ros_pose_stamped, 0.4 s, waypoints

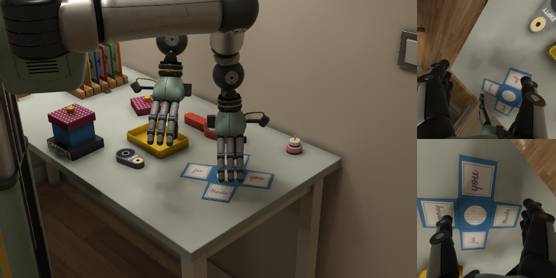R 445 31 48, 1 -16 -99, -21 -97 16, 126, tips 0 -76 145, 23 74 147, 0 74 147, -23 74 147. L 286 45 136, -12 -37 -92, 27 88 -39, 126, tips 0 76 145, 23 -74 146, 0 -74 146, -23 -74 147. Base. Camera 242 -1201 807, 10 87 -48, 99 -13 -2
right_pose: {position: {x: 0.4453, y: 0.0307, z: 0.0481}, orientation: {x: 0.991, y: -0.105, z: 0.015, w: 0.080}}
right_gripper: {position: 0.1261}
right_thumb: {thumb_x: 0.0000, thumb_y: -0.0760, thumb_z: 0.1452}
right_index: {index_x: 0.0230, index_y: 0.0738, index_z: 0.1467}
right_middle: {middle_x: 0.0000, middle_y: 0.0738, middle_z: 0.1467}
right_ring: {ring_x: -0.0230, ring_y: 0.0744, ring_z: 0.1469}
left_pose: {position: {x: 0.2861, y: 0.0452, z: 0.1361}, orientation: {x: -0.145, y: -0.969, z: 0.198, w: 0.033}}
left_gripper: {position: 0.1261}
left_thumb: {thumb_x: 0.0000, thumb_y: 0.0758, thumb_z: 0.1448}
left_index: {index_x: 0.0230, index_y: -0.0739, index_z: 0.1464}
left_middle: {middle_x: 0.0000, middle_y: -0.0743, middle_z: 0.1463}
left_ring: {ring_x: -0.0230, ring_y: -0.0737, ring_z: 0.1467}
base: {forward: 0.0000, left: 0.0000, turn_left: 0.000}

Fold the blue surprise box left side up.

right_pose: {position: {x: 0.4508, y: 0.0173, z: 0.0544}, orientation: {x: 0.992, y: -0.054, z: -0.009, w: 0.111}}
right_thumb: {thumb_x: 0.0000, thumb_y: -0.0753, thumb_z: 0.1451}
right_index: {index_x: 0.0230, index_y: 0.0736, index_z: 0.1468}
right_middle: {middle_x: 0.0000, middle_y: 0.0736, middle_z: 0.1468}
right_ring: {ring_x: -0.0230, ring_y: 0.0742, ring_z: 0.1470}
left_pose: {position: {x: 0.3031, y: 0.0353, z: 0.1014}, orientation: {x: -0.145, y: -0.969, z: 0.199, w: 0.033}}
left_thumb: {thumb_x: 0.0000, thumb_y: 0.0758, thumb_z: 0.1449}
left_index: {index_x: 0.0230, index_y: -0.0744, index_z: 0.1462}
left_middle: {middle_x: 0.0000, middle_y: -0.0739, middle_z: 0.1464}
left_ring: {ring_x: -0.0230, ring_y: -0.0741, ring_z: 0.1465}
base: {forward: 0.0000, left: -0.0001, turn_left: 0.000}
